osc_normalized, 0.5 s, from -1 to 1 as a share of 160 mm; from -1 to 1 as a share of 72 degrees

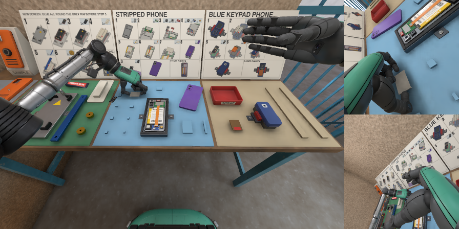R 452 -178 1137, 0 100 -1, 100 0 -10, 96, tips 15 -12 123, 21 106 124, 4 106 125, -13 107 122, -28 104 102. L 626 173 824, 0 0 -100, 1 100 0, 30, tips 16 -16 107, 16 -79 107, 7 -43 75, -9 -40 66, -22 -39 60. Base. Head 0 38. Camera 174 0 1219, 64 0 -77, 0 -100 0

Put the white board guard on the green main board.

[0.000, 0.000, 0.000, 0.000, 0.000, 0.000, -1.00, 0.000, 0.000, 0.000, 0.000, 0.000, 0.000, 0.000, 0.000, 0.000, 0.000, 0.000, 0.000, 0.000, 0.000, 0.000, 0.002, 0.000, -0.009, 0.000, 0.000, 0.000, 0.47, 0.000, -0.032, -0.006, -0.001, 0.027, -0.001, 0.000, 0.000, 0.000, 0.000, 0.000, 0.000, 0.000, 0.000, 0.000, 0.000, 0.000, 0.000, 0.000, 0.000]
